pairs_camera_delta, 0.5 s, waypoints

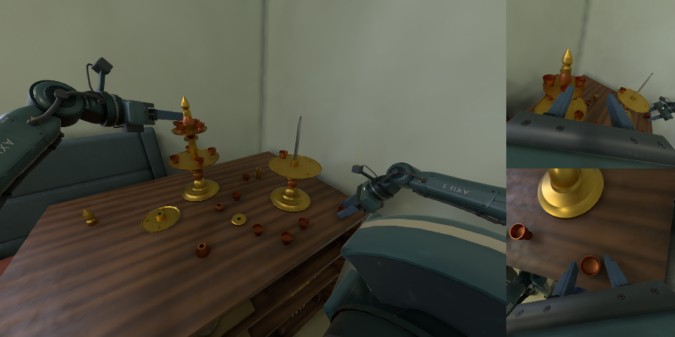R 319 145 598, -45 60 66, 55 -40 73, 49. L -229 -147 464, 52 -18 84, 85 24 -48, 60. Base. Head -39 29. Camera 441, 0 -88 -48

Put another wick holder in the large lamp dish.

R: position x=+0 y=+2 z=+1 rotation rx=+0.0 ry=+0.0 rz=+0.0 grip=-38 | L: position x=+0 y=+0 z=+0 rotation rx=+0.1 ry=-0.4 rz=+0.0 | base forward=+0 left=+0 turn_left=+0.0 | head pan=-0.1 tilt=+0.0
